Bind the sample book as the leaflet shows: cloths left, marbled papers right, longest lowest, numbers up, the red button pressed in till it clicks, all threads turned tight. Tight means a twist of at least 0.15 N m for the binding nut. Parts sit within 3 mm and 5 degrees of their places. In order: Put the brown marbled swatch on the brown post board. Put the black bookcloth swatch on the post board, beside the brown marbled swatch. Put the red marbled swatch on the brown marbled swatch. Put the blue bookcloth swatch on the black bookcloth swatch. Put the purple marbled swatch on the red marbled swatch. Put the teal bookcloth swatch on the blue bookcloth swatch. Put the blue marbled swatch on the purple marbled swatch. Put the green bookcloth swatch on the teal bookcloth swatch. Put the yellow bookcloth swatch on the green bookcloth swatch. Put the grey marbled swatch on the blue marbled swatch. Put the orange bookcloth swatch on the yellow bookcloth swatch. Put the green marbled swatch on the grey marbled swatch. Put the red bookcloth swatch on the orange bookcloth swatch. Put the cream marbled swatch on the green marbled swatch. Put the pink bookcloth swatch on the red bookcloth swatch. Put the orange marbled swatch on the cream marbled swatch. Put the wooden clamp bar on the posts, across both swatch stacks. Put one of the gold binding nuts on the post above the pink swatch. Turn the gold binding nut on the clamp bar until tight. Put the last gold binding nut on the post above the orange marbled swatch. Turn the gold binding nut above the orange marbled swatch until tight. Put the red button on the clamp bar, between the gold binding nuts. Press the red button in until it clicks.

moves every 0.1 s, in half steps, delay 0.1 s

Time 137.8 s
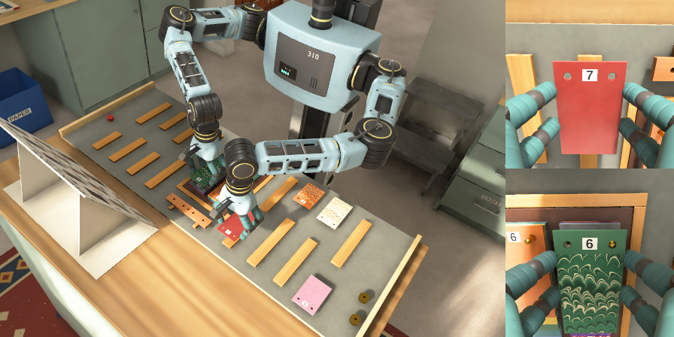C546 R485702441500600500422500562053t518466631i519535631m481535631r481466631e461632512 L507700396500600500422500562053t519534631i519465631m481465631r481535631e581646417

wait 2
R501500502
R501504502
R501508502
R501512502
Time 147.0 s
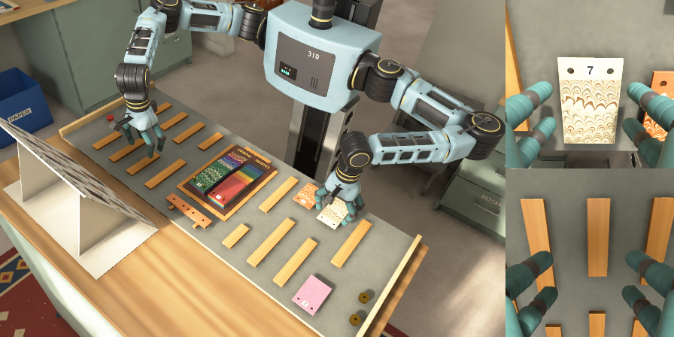C546 R440694458500600500422500562062t518461631i519539631m481539631r481461631e448632534 L574708416500600501422500562063t519540631i519460631m481460631r481540631e649648429

L502516503
L499506503t500495500i500505500m500505500r500495500
Lt500499500i500501500m500501500r500499500
Lt500496500i500507500m500506500r500494500
Lt500493499i500512498m500512498r500488498
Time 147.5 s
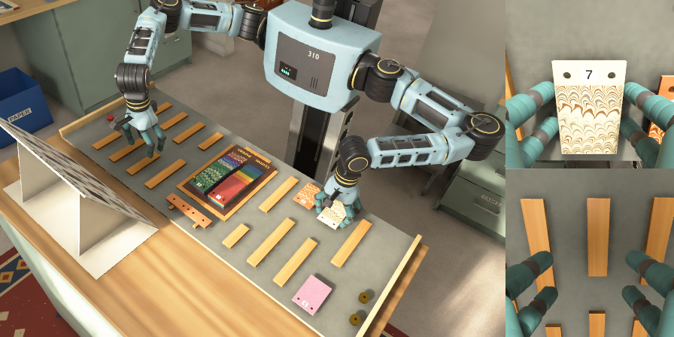C546 R440694458500600500422500562062t518461631i519539631m481539631r481461631e448632534 L574711416500600500422500562055t519535631i519464631m481464631r481535631e649648429

L500496500t500491499i500515498m500515498r500486498
L501478502m500514498
L497452502
L479426509m500513498
L453414516
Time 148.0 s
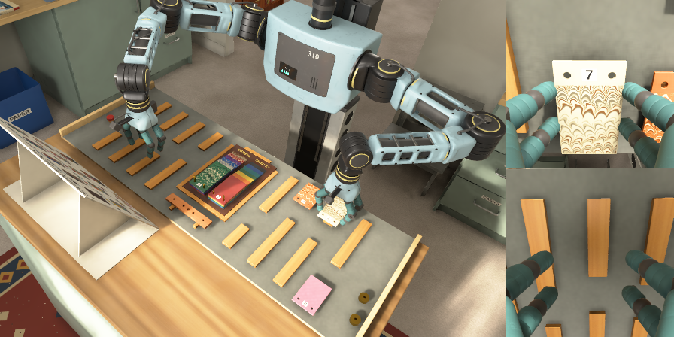C546 R440694458500600500422500562062t518461631i519539631m481539631r481461631e448632534 L573707416500600500422500562053t519534631i519465631m481465631r481534631e649648429

L419434527
L389462535e392492430
L372486541e370496430
L365496543e360496439
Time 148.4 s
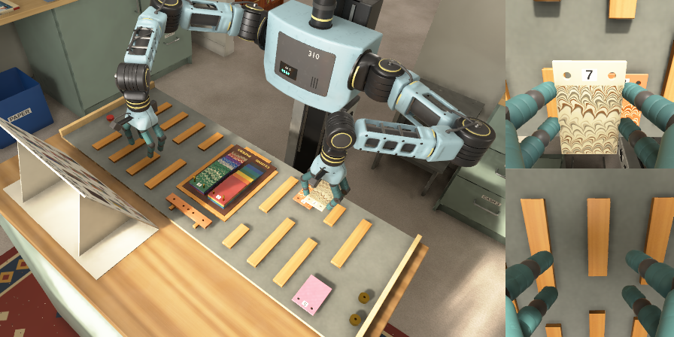C546 R440694458500600500422500562062t518461631i519539631m481539631r481461631e448632534 L560697421500600500422500562053t519534631i519465631m481465631r481534631e639647422

L365498546e354500452
L365498546e354500467
L365498546e354498481
L365500546e355498495
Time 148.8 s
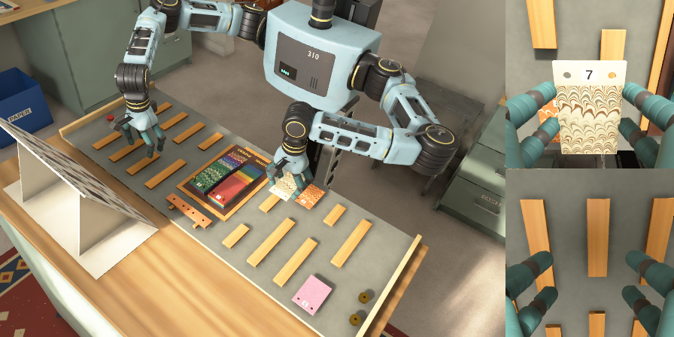C546 R440694458500600500422500562062t518461631i519539631m481539631r481461631e448632534 L537697428501600501422501562053t519534631i519465631m481465631r481534631e615646414

L364500544e357498508
L364500544e359500518
L368500543e367500530
Re502502496 L374500542e375498539
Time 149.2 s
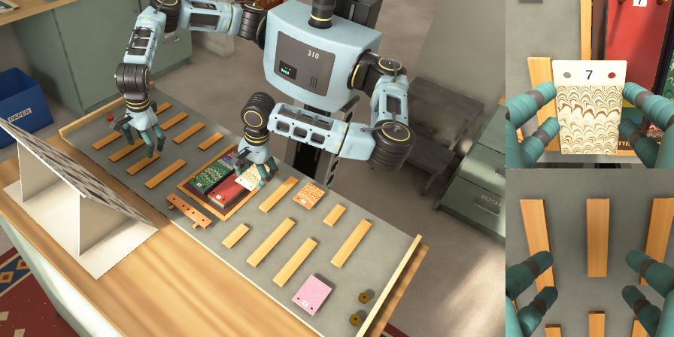C546 R440694458500600500422500562062t518461631i519539631m481539631r481461631e448631534 L514697435501600501422501562053t519534631i519465631m481465631r481534631e590645414

L388500537
L401502531
L421508525
L437512520
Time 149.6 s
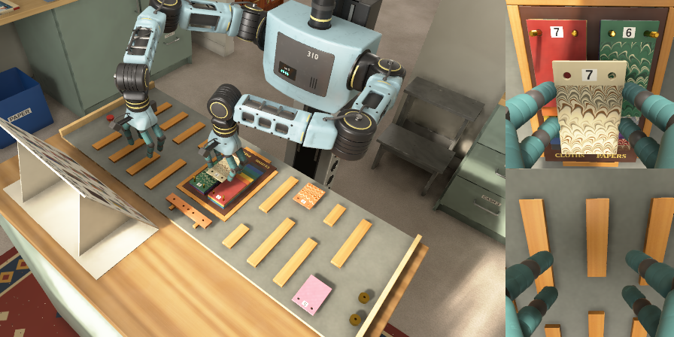C546 R440694458500600500422500562062t518461631i519539631m481539631r481461631e449631534 L496697441501600501422501562053t519534631i519465631m481465631r481534631e571645421

L457514514
L471514510
hold
hold
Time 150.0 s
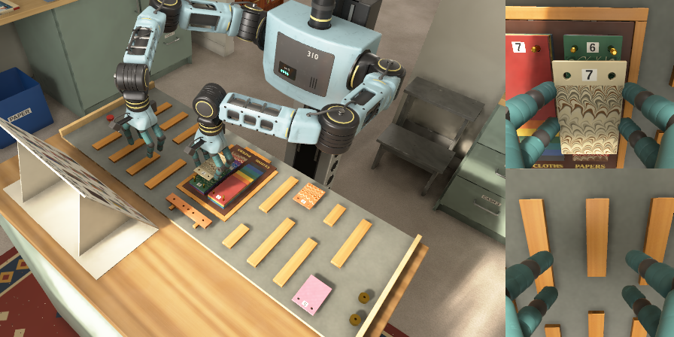C546 R440694458500600500422500562062t518461631i519539631m481539631r481461631e449631534 L488699444501600501422500562053t519534631i519465631m481465631r481534631e563646427

L500500500
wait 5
L504498499
hold
hold
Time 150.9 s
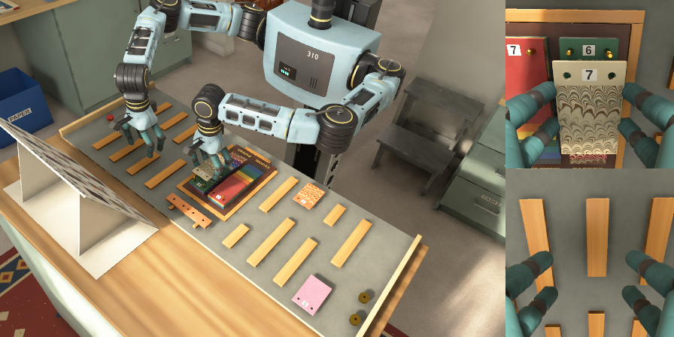C546 R440694458500600500422500562062t518461631i519539631m481539631r481461631e449631534 L487699444500600500422500562053t519534631i519465631m481465631r481534631e562646427

L504500499
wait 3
L496498493
L490498485
L489500483
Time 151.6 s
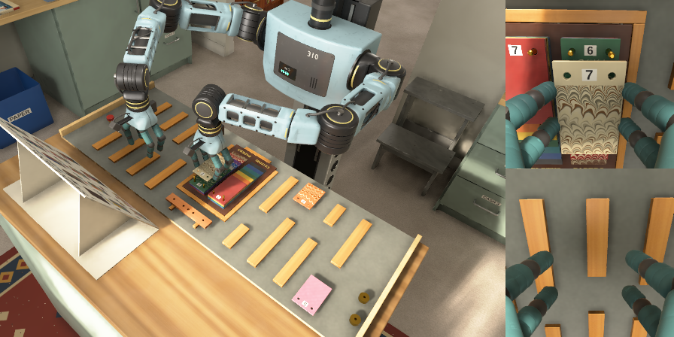C546 R440694458500600500422500562062t518461631i519539631m481539631r481461631e449631534 L487700444500600500422500562053t519534631i519465631m481465631r481534631e562646427

L491504487
L498506494
L501508497
L503510501
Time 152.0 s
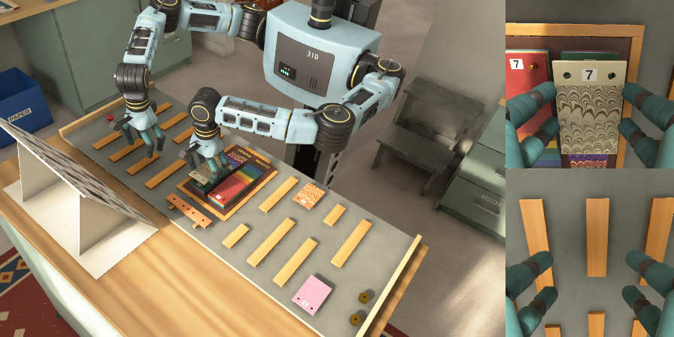C546 R440694458500600500422500562062t518461631i519539631m481539631r481461631e449631534 L485700441500600500422500562053t519534631i519465631m481465631r481534631e561646428

L503512501
L503510501
hold
hold
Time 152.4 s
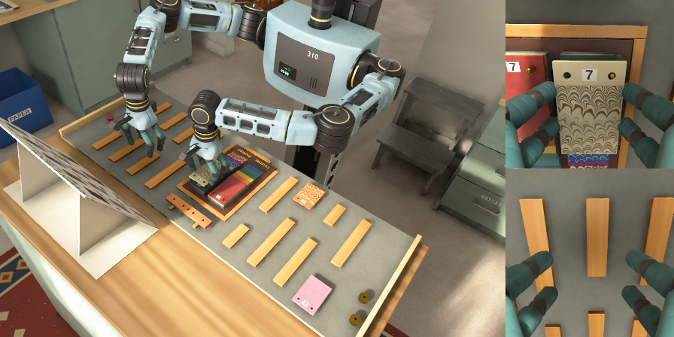C546 R440694458500600500422500562062t518461631i519539631m481539631r481461631e449631534 L485702441500600500422500562053t519534631i519465631m481465631r481534631e561647428

hold
L504500502500502500500
L504502502
L504506502
L503508501
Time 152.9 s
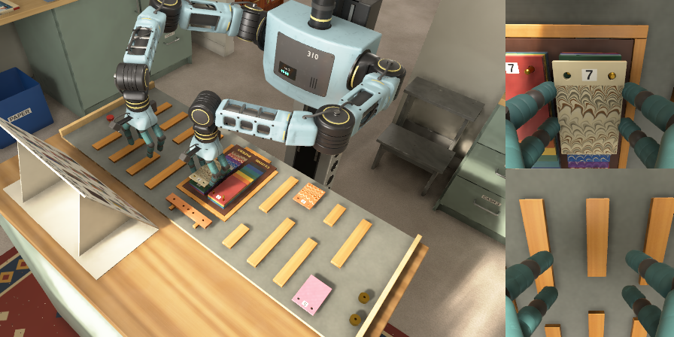C546 R440694458500600500422500562062t518461631i519539631m481539631r481461631e449631534 L485703441500600500422500563053t519534631i519465631m481465631r481534631e561647428

L503510501
L503510501t500494499i500510499m500510499r500491499
Lt500498500i500503500m500503500r500497500
L503500501t500501500i500499500m500499500r500501500
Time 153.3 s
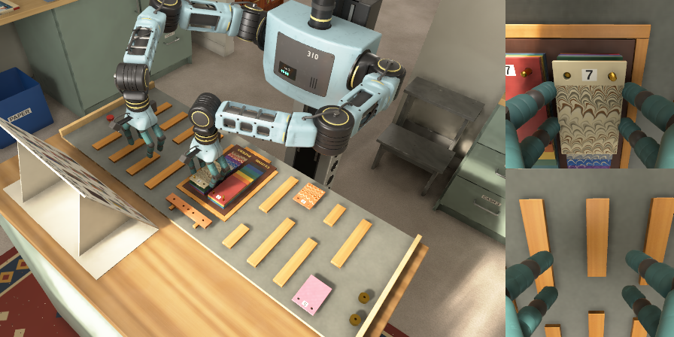C546 R440694458500600500422500562062t518461631i519539631m481539631r481461631e449631534 L485704441500600500422500563053t519534631i519465631m481465631r481534631e561648428

L503496501t500503500i500497500m500497500r500503500
L503490501t500501500i500499500m500499500r500501500
L504472499t500502500i500498500m500498500r500502500
L510454493t500503500i500498500m500497500r500503500
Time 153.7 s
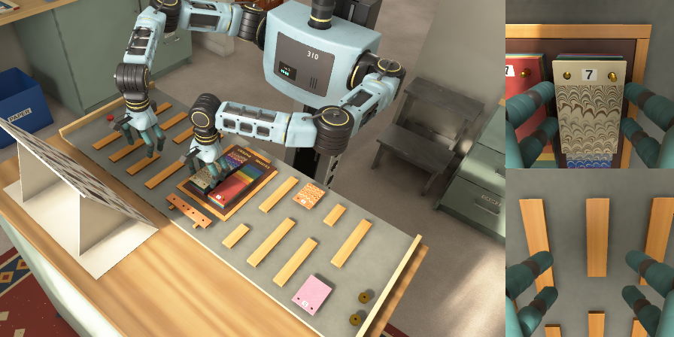C546 R440694458500600500422500562062t518461631i519539631m481539631r481461631e449631534 L485704441500600500422500563058t519537631i519463631m481463631r481537631e561648428

L531450468
L555458435t500502500
L578474408i500499500
L590488396
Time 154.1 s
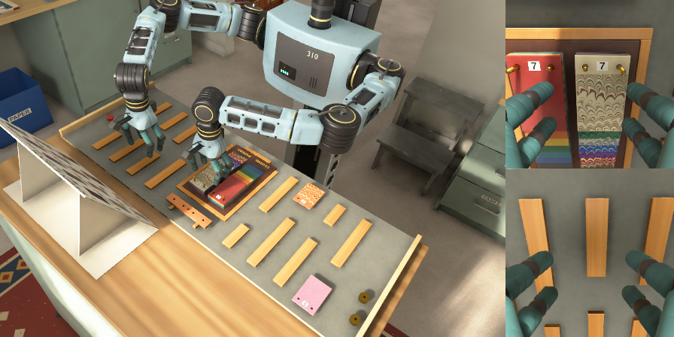C546 R440694459500600500422500562062t518461631i519539631m481539631r481461631e449631534 L489697437500600500422500563062t519539631i519461631m481460631r481539631e565645425

L593496391
L593500391
L593500391
L593502391
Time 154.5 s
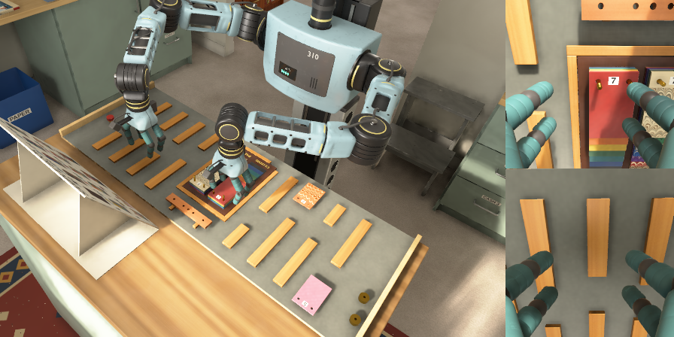C546 R440694458500600500422500562062t518461631i519539631m481539631r481461631e449631534 L503696419500600500422499563063t519540631i519461631m481460631r481539631e580645417

L593502391
L593502391
L593500394
L593500394
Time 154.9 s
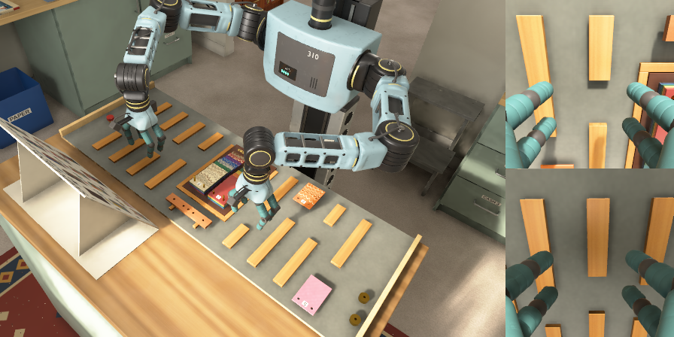C546 R440694458500600500422500562062t518461631i519539631m481539631r481461631e449631534 L518696400500600501422499563063t519540631i519461631m481460631r481539631e594645414

L593500394
L592500392
L590502396
L586504401
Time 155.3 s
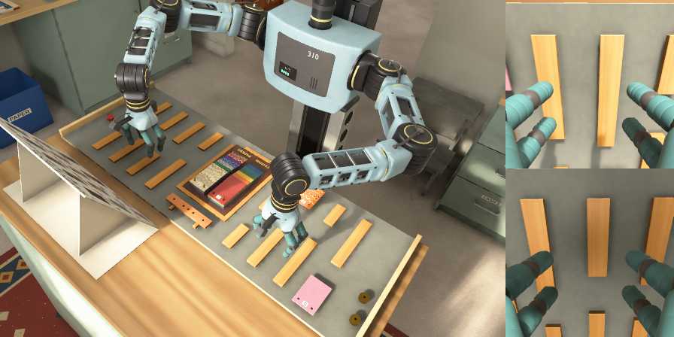C546 R440694458500600500422500562062t518461631i519539631m481539631r481461631e449631534 L533696381500600501422499563063t519540631i519461631m481460631r481539631e603646413

L576510412
L565516424497498499500
L551524440
L540526455
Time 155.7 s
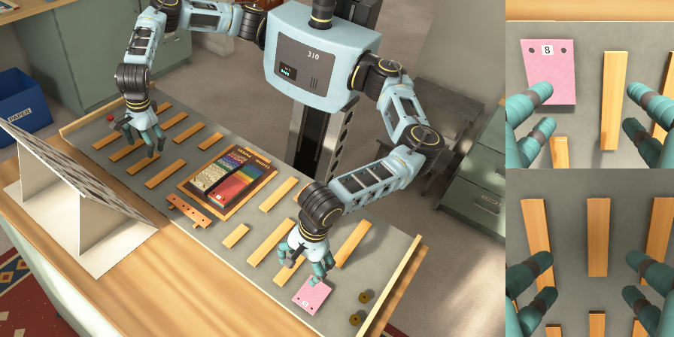C546 R440694458500600500422500562062t518461631i519539631m481539631r481461631e449631534 L546698365500600501422499563063t519540631i519461631m481460631r481539631e606646413

L527522468
L519516478
hold
L505502497
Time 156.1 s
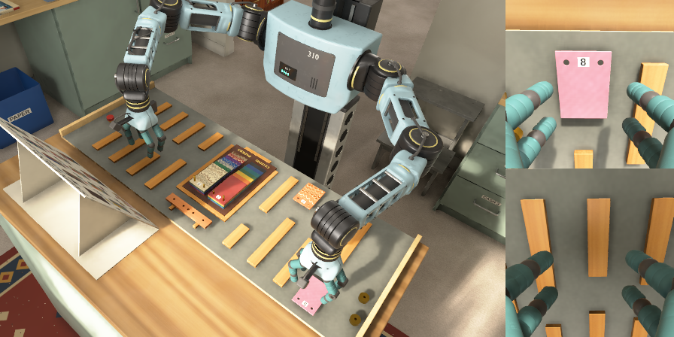C546 R440694458500600500422500562062t518461631i519539631m481539631r481461631e449631534 L552702358500600501422500562063t519540631i519461631m481460631r481539631e606648413

hold
hold
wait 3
L499498506
hold
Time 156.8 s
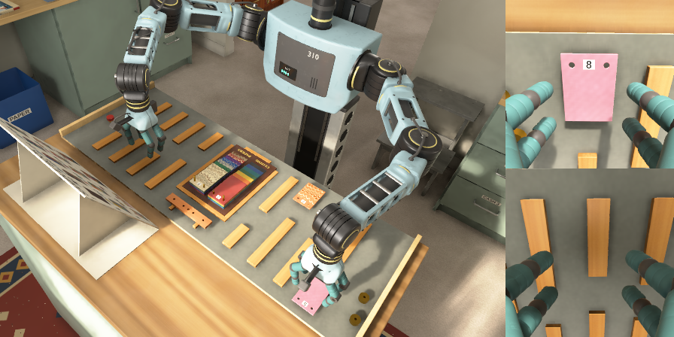C546 R440694458500600500422500562062t518461631i519539631m481539631r481461631e449631534 L552703357500600500422500562063t519540631i519461631m481460631r481539631e606648413

hold
hold
L501510502
L503522501
L502534499
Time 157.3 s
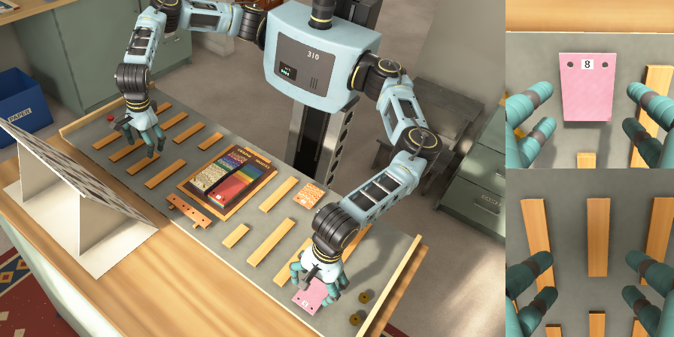C546 R440694458500600500422500562062t518461631i519539631m481539631r481461631e449631534 L552703358500600500422500562063t519540631i519461631m481460631r481539631e606648413

L503540501
L502536503
L502528503t500495500i500505500m500505500r500495500
hold
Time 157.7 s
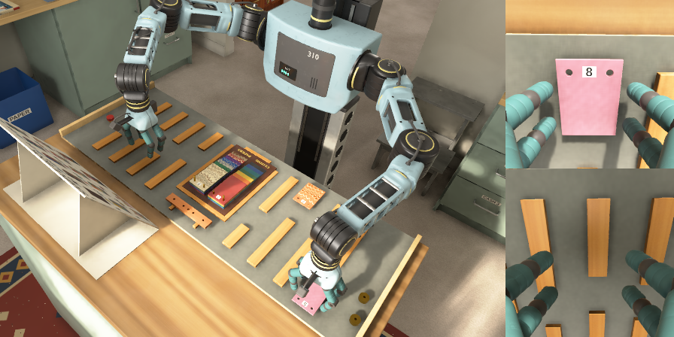C546 R440694458500600500422500562062t518461631i519539631m481539631r481461631e449631534 L552709357500600500422500562063t519540631i519461631m481460631r481539631e605650413

L501506502t500495500i500505500m500505500r500495500
Lt500499500i500501500m500501500r500499500
Lt500496500i500506500m500506500r500494500
Lt500493499i500512498m500511498r500489498
L499496503t500491499i500515498m500514498r500486498
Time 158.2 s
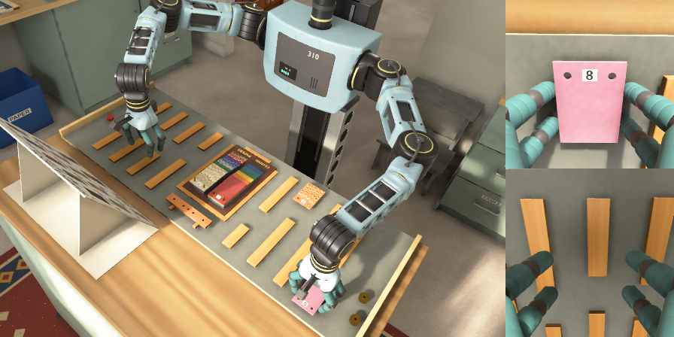C546 R440694458500600500422500562062t518461631i519539631m481539631r481461631e449631534 L553711357500600500422500562055t519535631i519464631m481464631r481535631e605651413

L499476503
L499452506
L488424522
L474414544
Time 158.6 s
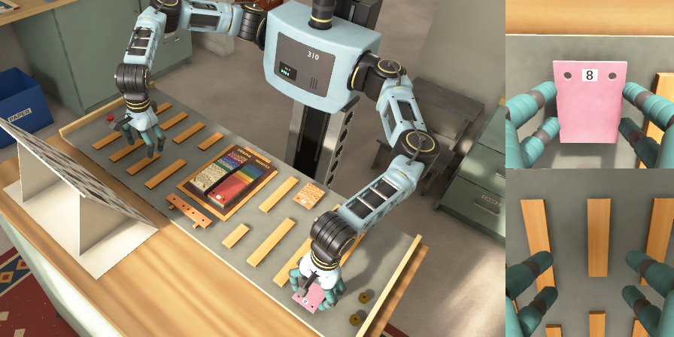C546 R440694458500600500422500562062t518461631i519539631m481539631r481461631e449631534 L552707357500600500422500562053t519534631i519465631m481465631r481534631e606650413

Re501502494 L453432574e504470499
L435460598
L424486614
L419496620
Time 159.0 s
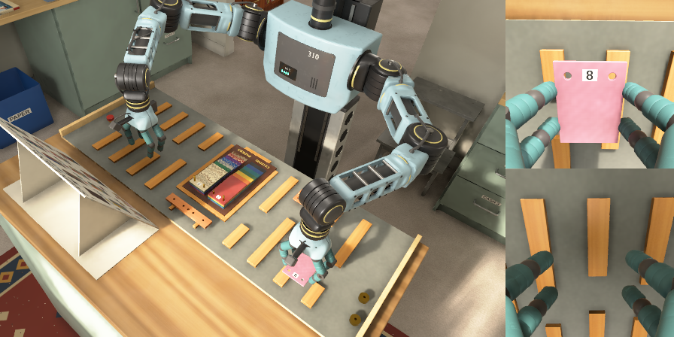C546 R440694458500600500422500562062t518461631i519539631m481539631r481461631e449631534 L544697369500600499422501562053t519534631i519465631m481465631r481534631e608645413

L419498620
L417498621
L420500622
L418500623
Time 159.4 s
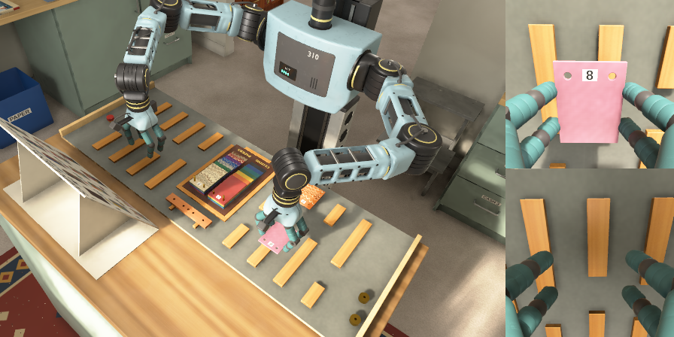C546 R440694458500600500422500562062t518461631i519539631m481539631r481461631e449631534 L531696389500600499422501562053t519534631i519465631m481465631r481534631e605645413

L420500622
L420500619
L424500617
L425500612
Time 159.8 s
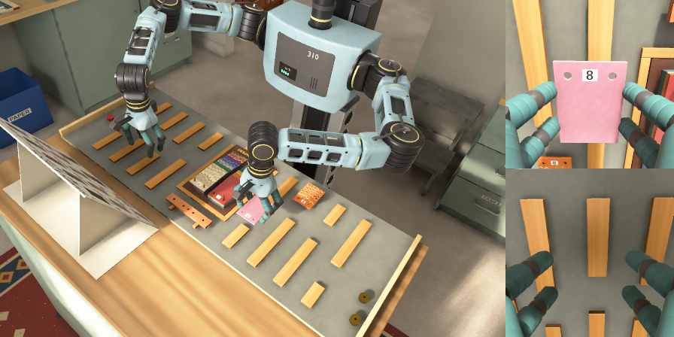C546 R440694458500600500422500562062t518461631i519539631m481539631r481461631e449631534 L517697409501600499422501562053t519534631i519465631m481465631r481534631e595646413

L433500602
L441502589
L455506573
L464512557
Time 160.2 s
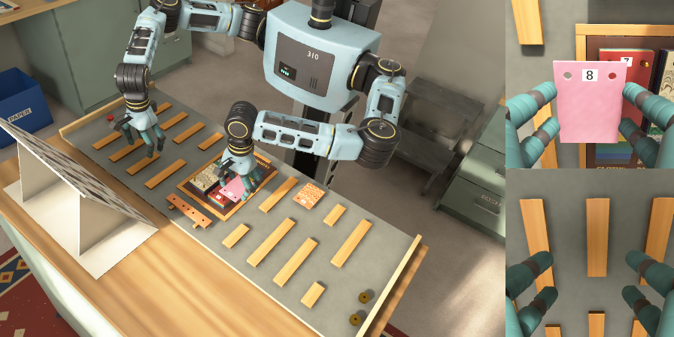C546 R440694458500600500422500562062t518461631i519539631m481539631r481461631e449631534 L506697426501600500422501562053t519534631i519465631m481465631r481534631e583646416

L474514541
L484512527
L493506514
L498502508
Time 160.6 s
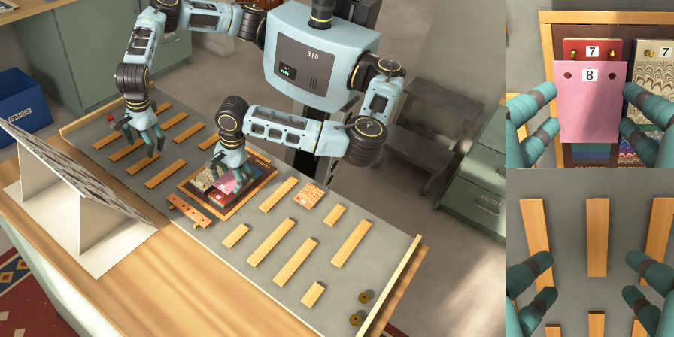C546 R440694458500600500422500562062t518461631i519539631m481539631r481461631e449631534 L502699432501600500422500562053t519534631i519465631m481465631r481534631e577647418

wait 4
L503500501
L504500499
hold
hold
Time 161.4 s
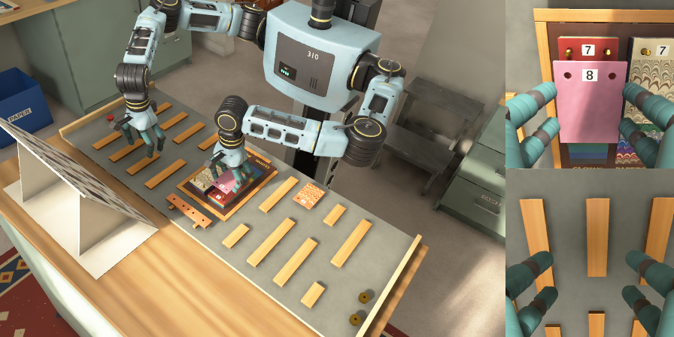C546 R440694458500600500422500562062t518461631i519539631m481539631r481461631e449631534 L501699433500600500422500562053t519534631i519465631m481465631r481534631e577647419

hold
L496500491
L489500483
L488502482
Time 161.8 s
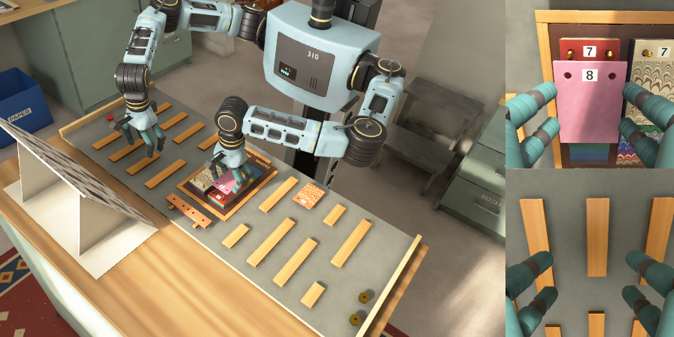C546 R440694458500600500422500562062t518461631i519539631m481539631r481461631e449631534 L501700432500600500422500562053t519534631i519465631m481465631r481534631e577647418

L491504487
L496506493
L501508497
L503510501
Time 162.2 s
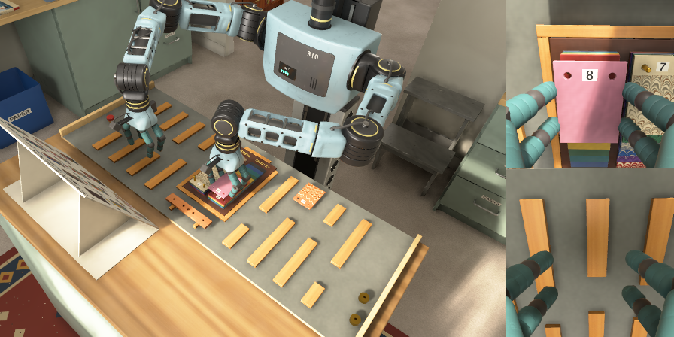C546 R440694458500600500422500562062t518461631i519539631m481539631r481461631e449631534 L499700430500600500422500562053t519534631i519465631m481465631r481534631e575647419

L503514501
hold
hold
hold
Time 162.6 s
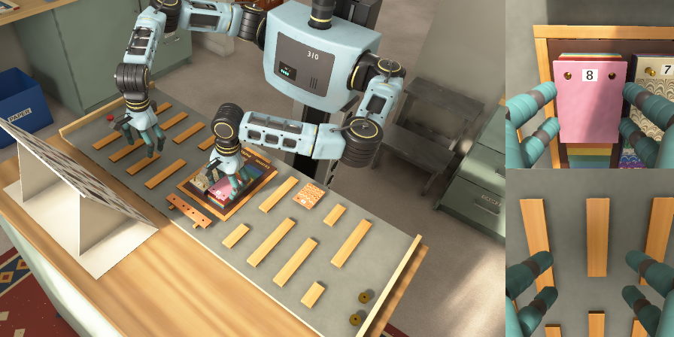C546 R440694458500600500422500562062t518461631i519539631m481539631r481461631e449631534 L499702430500600500422500562053t519534631i519465631m481465631r481534631e575648419

hold
L502500503
L502504503
L502506503
L503508501
L503510501
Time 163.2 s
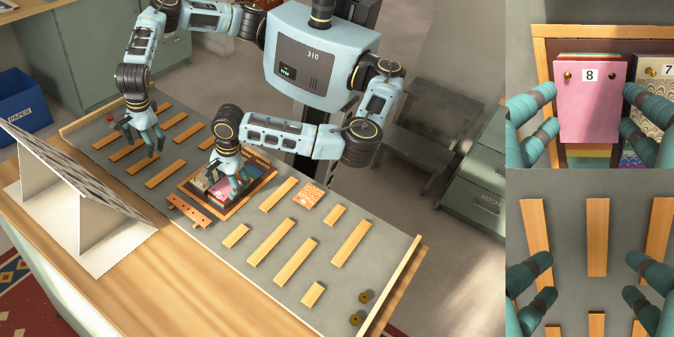C546 R440694458500600500422500562062t518461631i519539631m481539631r481461631e449631534 L499703430500600500422500562053t519534631i519465631m481465631r481534631e575649419

L503510501t500494499i500510499m500510499r500490499
Lt500498500i500503500m500503500r500497500
Lt500501500i500499500m500499500r500501500
L503496501t500503500i500497500m500497500r500503500
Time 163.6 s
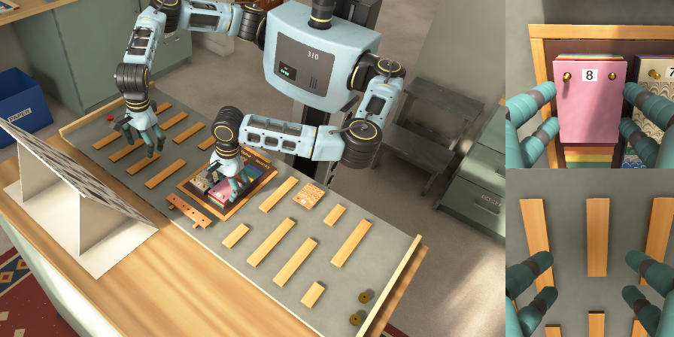C546 R440694458500600500422500562062t518461631i519539631m481539631r481461631e449631534 L499705430500600500422500562054t519535631i519464631m481464631r481535631e575649419

L503492501t500501500i500499500m500499500r500501500
L504472502t500502500i500498500m500498500r500502500
L511456502t500503500i500497500m500497500r500503500
L545448504e537474483
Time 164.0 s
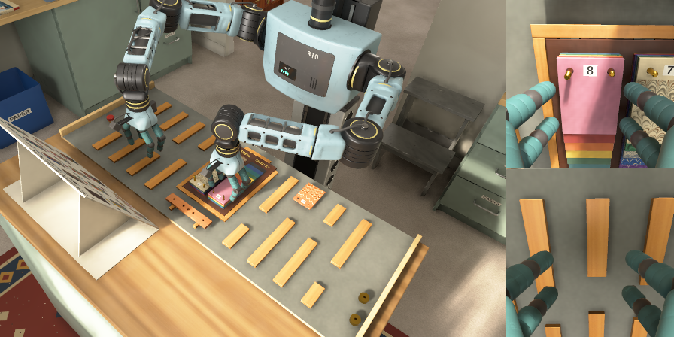C546 R440694458500600500422500562062t518461631i519539631m481539631r481461631e449631534 L499703430500600500422500562059t519537631i519462631m481462631r481537631e575649419

L587456505e576474474
L621474506e608488468
L639490507e621498473
L643498507
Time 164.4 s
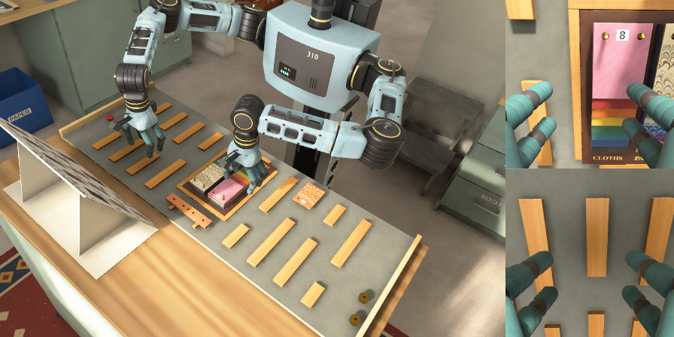C546 R440694458500600500422500562062t518461631i519539631m481539631r481461631e449631534 L513696430499600499422500562063t519540631i519460631m481460631r481539631e586645415

L643502507
L640504509
L633506509
L618512509
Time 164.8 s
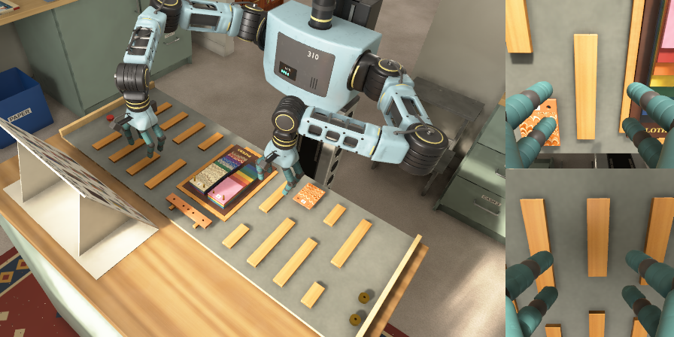C546 R440694458500600500422500562062t518461631i519539631m481539631r481461631e449631534 L536696431499600499422499562063t519540631i519460631m481460631r481539631e608646413

L603520507
L583526506
L565528505
L547524505
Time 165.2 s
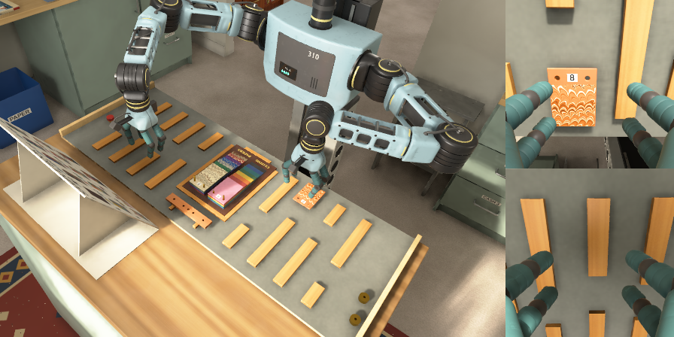C546 R440694458500600500422500562062t518461631i519539631m481539631r481461631e449631534 L553700432499600500422499562063t519540631i519460631m481460631r481539631e627647417

L532516505
L518510502
L508504502
hold
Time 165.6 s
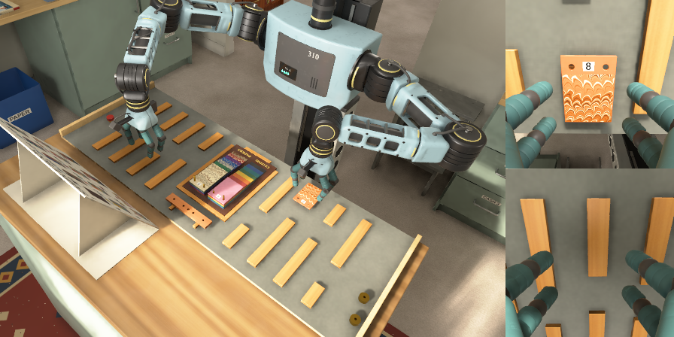C546 R440694458500600500422500562062t518461631i519539631m481539631r481461631e449631534 L558703432500600500422500562063t519540631i519460631m481460631r481539631e633648419

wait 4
L499498503
hold
hold
hold
L501510502
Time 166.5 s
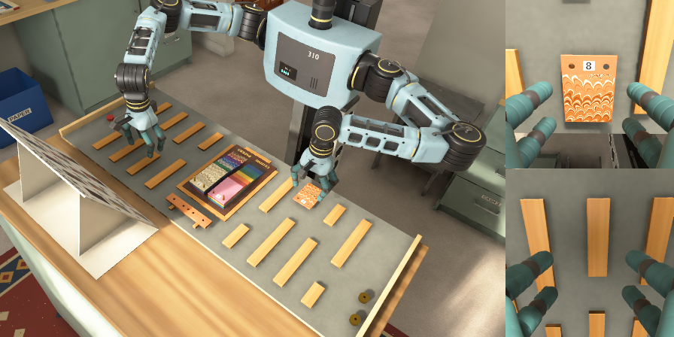C546 R440694458500600500422500562062t518461631i519539631m481539631r481461631e449631534 L558703432500600500422500562063t519540631i519460631m481460631r481539631e633648419

L504522502
L504536502
L504540502
L502538503
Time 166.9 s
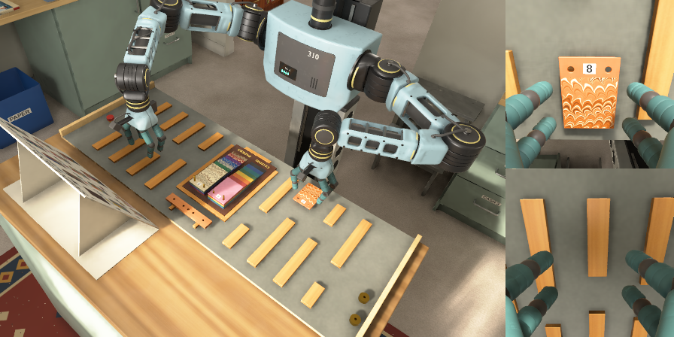C546 R440694458500600500422500562062t518461631i519539631m481539631r481461631e449631534 L558706432500600500422500562063t519540631i519460631m481460631r481539631e633649419

L502528503t500495500i500505500m500505500r500495500
L502516503
L501508502t500495500i500505500m500505500r500495500
Lt500499500i500501500m500501500r500499500
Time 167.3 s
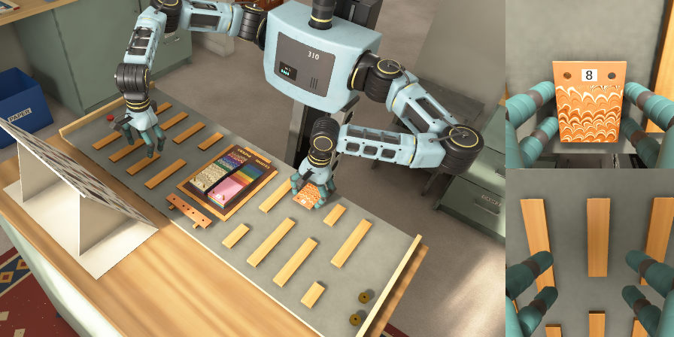C546 R440694458500600500422500562062t518461631i519539631m481539631r481461631e449631534 L558711432500600500422500562056t519536631i519463631m481463631r481536631e633651419

Lt500496499i500506499m500506499r500494499
Lt500493499i500512498m500511498r500489498
L500498500t500491499i500515498m500514498r500486498
L501480502
L497456502
L482428505
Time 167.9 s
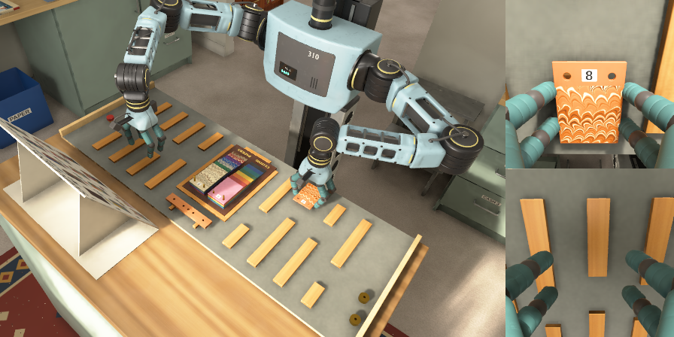C546 R440694458500600500422500562062t518461631i519539631m481539631r481461631e449631534 L558711432500600500422500562053t519534631i519465631m481465631r481534631e633651419

L462414508e454470477
L427430512
L397458518
L377484521
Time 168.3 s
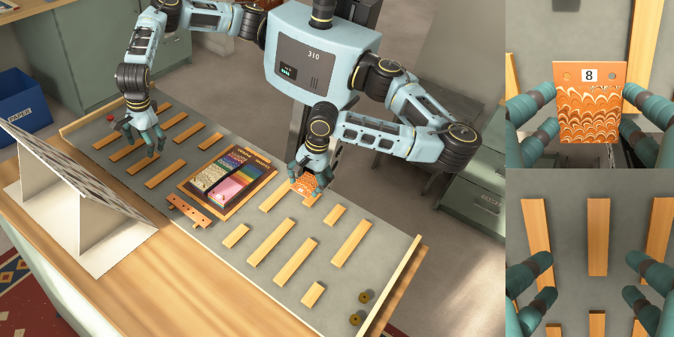C546 R441694458500600500422500562062t518461631i519539631m481539631r481461631e449631534 L553699433500600500422500562053t519534631i519465631m481465631r481534631e628647417

L369496523
L368498525
L368500525
L369500523
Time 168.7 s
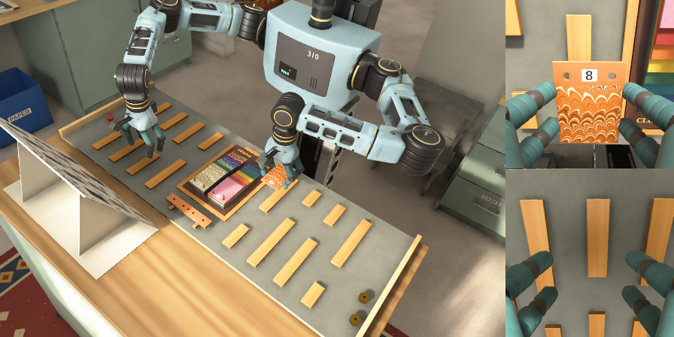C546 R440694458500600500422500562062t518461631i519539631m481539631r481461631e449631534 L532697436501600500422501562053t519534631i519465631m481465631r481534631e604646413

Re501504497 L368500522e373492526
L373500521
L382500520
L395502519
